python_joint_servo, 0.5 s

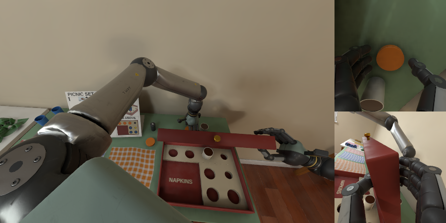R joints 42 55 -51 90 -38 67 106, 513 -134 284, -13 98 17, 89 4 46, 32, tips 0 -25 145, 23 24 147, 0 24 146, -23 25 147. L joints 94 18 -126 73 -58 13 15, 608 166 25, 0 1 -100, 67 74 0, 72, tips 0 46 145, 23 -44 147, 0 -44 147, -23 -44 147. Torso joints 774. Base. Head 32 46. Camera 124 41 682, 59 37 -72, 52 -85 0
right.servo_j([0.736, 0.955, -0.887, 1.566, -0.659, 1.174, 1.849])
right.gripper.move(0.032)
right.move_thumb(0.000, -0.025, 0.145)
right.move_index(0.023, 0.024, 0.147)
right.move_middle(0.000, 0.024, 0.146)
right.move_ring(-0.023, 0.025, 0.147)
left.servo_j([1.643, 0.319, -2.196, 1.280, -1.010, 0.226, 0.270])
left.gripper.move(0.072)
left.move_thumb(0.000, 0.046, 0.145)
left.move_index(0.023, -0.044, 0.147)
left.move_middle(0.000, -0.044, 0.147)
left.move_ring(-0.023, -0.044, 0.147)
torso.move(0.774)
base.move(0.000, 0.000, 0.000)
head.move(0.551, 0.799)

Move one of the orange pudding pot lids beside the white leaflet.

right.servo_j([0.739, 0.955, -0.890, 1.564, -0.661, 1.176, 1.847])
right.gripper.move(0.030)
right.move_thumb(0.000, -0.024, 0.144)
right.move_middle(0.000, 0.023, 0.146)
right.move_ring(-0.023, 0.024, 0.146)
left.servo_j([1.630, 0.313, -2.199, 1.266, -1.003, 0.223, 0.264])
left.gripper.move(0.068)
left.move_thumb(0.000, 0.042, 0.145)
left.move_index(0.023, -0.041, 0.147)
left.move_middle(0.000, -0.041, 0.147)
left.move_ring(-0.023, -0.040, 0.147)
head.move(0.548, 0.798)
